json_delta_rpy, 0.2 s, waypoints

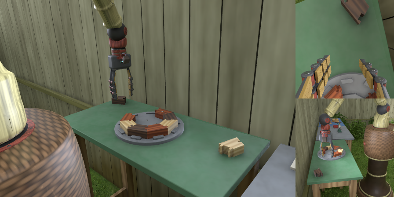R 624 322 97, -1 -1 -100, 96 -28 -1, 68. Base. Camera -9 -478 416, 67 67 -33, 70 -72 -5

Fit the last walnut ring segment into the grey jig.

{"arm": {"position": {"x": 36.7, "y": 55.4, "z": -1.3}, "rotation": {"roll": 0.4, "pitch": -0.5, "yaw": 19.6}}, "base": {"forward": -0.1, "left": 0.0, "turn_left": 0.0}}
